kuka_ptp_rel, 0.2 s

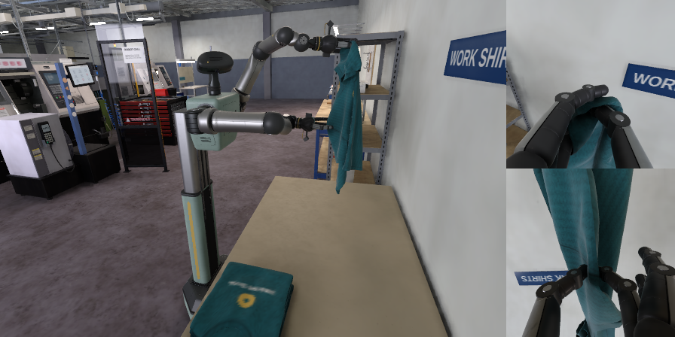R joints 92 7 -106 104 28 -101 -12, 643 85 510, 99 -7 -8, 7 100 0, 0, tips 0 -10 143, 23 78 145, 0 4 144, -23 78 145. L joints 152 0 -121 71 -74 -17 -99, 715 89 881, 94 34 -9, 34 -94 1, 0, tips 0 -9 140, 23 15 139, 0 -19 152, -23 13 140. Torso joints 873. Base. Camera 686 -1312 822, -29 88 -36, 95 30 -3

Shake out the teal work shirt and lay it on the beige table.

R: PTP_REL {A1 1.06, A2 3.68, A3 -0.80, A4 3.98, A5 -1.02, A6 1.78, A7 -1.40}
L: PTP_REL {A1 0.25, A2 1.82, A3 1.07, A4 1.64, A5 -0.07, A6 0.03, A7 2.16}
